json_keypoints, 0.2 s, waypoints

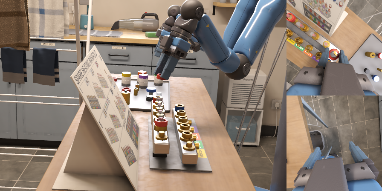R 518 -323 953, 34 0 -94, 0 -100 0, 94. L 522 543 1033, 38 22 -90, 47 -88 -1, 35. Base. Camera 576 1924 1338, 0 -96 -27, -100 -2 5
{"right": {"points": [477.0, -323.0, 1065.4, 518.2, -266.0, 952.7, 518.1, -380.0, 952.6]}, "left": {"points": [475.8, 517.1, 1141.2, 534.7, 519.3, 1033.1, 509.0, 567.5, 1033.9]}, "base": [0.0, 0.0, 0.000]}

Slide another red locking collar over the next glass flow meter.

{"right": {"points": [477.2, -323.0, 1065.3, 518.3, -266.0, 952.6, 518.2, -380.0, 952.6]}, "left": {"points": [485.3, 570.6, 1143.6, 530.1, 588.8, 1033.3, 518.4, 606.6, 1033.5]}, "base": [0.1, -0.2, 0.000]}
